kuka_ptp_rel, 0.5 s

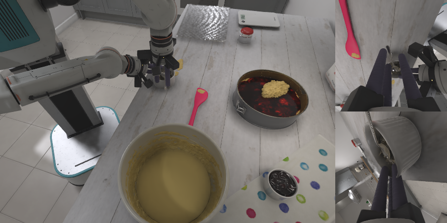R joints 78 -17 77 85 71 28 -125, 296 468 37, -20 80 -57, 59 -37 -72, 12. L joints 147 -8 -36 127 52 -43 -77, 418 437 87, -3 2 -100, -42 -91 0, 34. Torso joints 735. Camera 881 226 551, -56 26 -79, 46 89 -3

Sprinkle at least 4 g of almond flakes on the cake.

R: GRIP(8.8)
L: PTP_REL {A1 -1.09, A2 -0.97, A3 0.00, A4 -1.23, A5 -0.84, A6 -1.86, A7 2.60}
